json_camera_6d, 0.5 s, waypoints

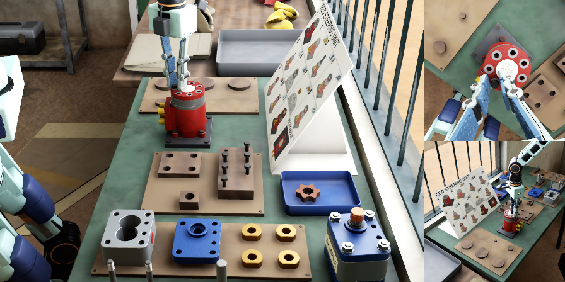R -84 -147 1284, 2 84 54, 81 30 -50, 19. Base. Camera 1527, -2 -85 -53
{"arm": {"position": [-0.084, -0.147, 1.284], "rotation": [0.581, -0.447, 0.680, 0.814, 0.298, -0.499], "gripper": 0.019}, "base": [0.000, 0.000, 0.000]}

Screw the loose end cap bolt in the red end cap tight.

{"arm": {"position": [-0.084, -0.147, 1.283], "rotation": [0.683, -0.403, 0.609, 0.730, 0.356, -0.583], "gripper": 0.008}, "base": [0.000, 0.000, 0.000]}
